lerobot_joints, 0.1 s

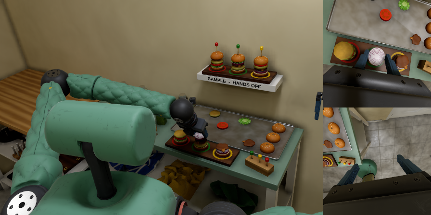R joints 144 87 -119 114 -77 112 -136, 548 -595 236, 0 0 -100, -26 -97 0, 110. L joints 108 22 -102 121 -113 70 -96, 658 -128 86, 50 -21 -84, -39 -92 0, 46. Torso joints 533. Camera -365 -278 817, 83 24 -49, 21 -97 -12
{"right_j1.pos": 143.8, "right_j2.pos": 87.5, "right_j3.pos": -118.5, "right_j4.pos": 114.5, "right_j5.pos": -77.3, "right_j6.pos": 111.6, "right_j7.pos": -136.4, "right_grip.pos": 100, "left_j1.pos": 107.5, "left_j2.pos": 21.8, "left_j3.pos": -102.2, "left_j4.pos": 121.4, "left_j5.pos": -113.0, "left_j6.pos": 70.3, "left_j7.pos": -96.3, "left_grip.pos": 42, "t1.pos": 532.7}

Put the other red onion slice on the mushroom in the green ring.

{"right_j1.pos": 143.8, "right_j2.pos": 87.5, "right_j3.pos": -118.5, "right_j4.pos": 114.5, "right_j5.pos": -77.3, "right_j6.pos": 111.6, "right_j7.pos": -136.4, "right_grip.pos": 100, "left_j1.pos": 107.3, "left_j2.pos": 21.8, "left_j3.pos": -102.3, "left_j4.pos": 121.5, "left_j5.pos": -113.3, "left_j6.pos": 70.3, "left_j7.pos": -96.2, "left_grip.pos": 40, "t1.pos": 532.6}
